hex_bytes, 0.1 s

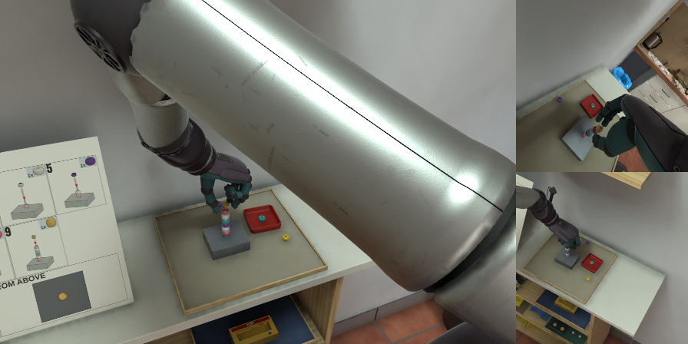R -52 513 625, 0 100 0, 80 0 60, 21, tips 15 29 124, 24 65 125, 6 65 125, -10 40 64, -22 39 57. Camera 630, 1 57 82, 100 -2 0

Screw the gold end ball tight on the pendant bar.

7F58027FE7EB7FF565C718008008008008008008008008007FF803811800800800
